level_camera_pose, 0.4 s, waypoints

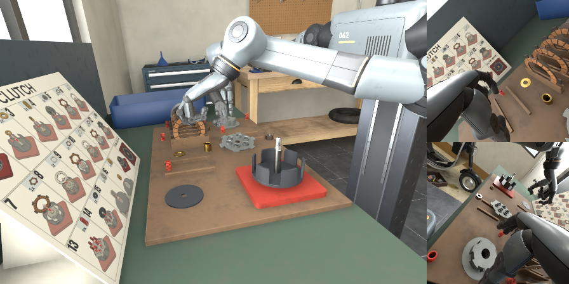R 34 233 893, 0 100 0, 5 0 -100, 96, tips 17 -13 122, 29 106 123, 6 107 125, -18 107 121. L -35 191 569, 1 100 0, 100 -1 3, 28, tips 17 -16 108, 27 -77 109, 6 -44 75, -13 -40 67. Base. Camera 310, -2 38 92, 100 6 0
R509558473500600500505500400096t500500500i500500500m500500500r500500500 L491548392501600500600499503028t500500500i500500500m500500500r500500500 B500500500

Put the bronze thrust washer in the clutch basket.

L471567410500600500600500493028t500500499
